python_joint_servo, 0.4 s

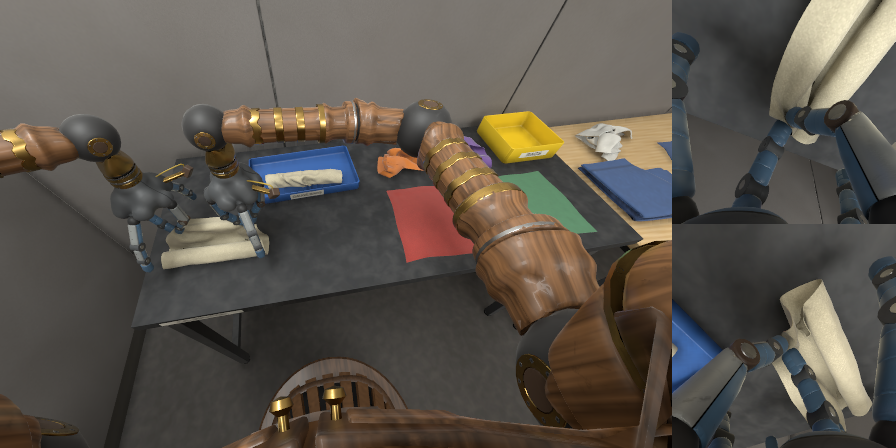R joints 8 83 -87 99 83 -94 -16, 570 152 84, 1 0 -100, -28 96 0, 0, tips 0 -7 180, 116 0 177, 0 11 179, -126 0 173. L joints 68 102 -102 120 -86 74 -58, 577 354 81, 0 0 -100, -31 -95 0, 0, tips 0 17 178, 116 0 177, 0 -1 178, -116 0 177. Torso joints 269. Base. Head -10 54. Camera 109 -9 654, 58 -10 -81, -17 -99 0
right.servo_j([0.143, 1.447, -1.515, 1.731, 1.446, -1.643, -0.272])
right.gripper.move(0.000)
right.move_thumb(0.000, -0.007, 0.180)
right.move_index(0.116, 0.000, 0.177)
right.move_middle(0.000, 0.011, 0.179)
right.move_ring(-0.126, 0.000, 0.173)
left.servo_j([1.179, 1.774, -1.781, 2.090, -1.499, 1.286, -1.004])
left.gripper.move(0.000)
left.move_thumb(0.000, 0.017, 0.178)
left.move_index(0.116, 0.000, 0.177)
left.move_middle(0.000, -0.001, 0.178)
left.move_ring(-0.116, 0.000, 0.177)
torso.move(0.269)
base.move(0.000, 0.000, 0.000)
head.move(-0.172, 0.942)

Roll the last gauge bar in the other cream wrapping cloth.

right.servo_j([0.145, 1.450, -1.515, 1.781, 1.459, -1.647, -0.128])
right.move_thumb(0.000, 0.011, 0.169)
right.move_index(0.117, 0.000, 0.177)
right.move_middle(0.000, -0.011, 0.164)
right.move_ring(-0.129, 0.000, 0.171)
left.servo_j([1.216, 1.790, -1.775, 2.150, -1.494, 1.281, -0.882])
left.move_thumb(0.000, 0.004, 0.171)
left.move_index(0.115, 0.000, 0.177)
left.move_middle(0.000, 0.017, 0.166)
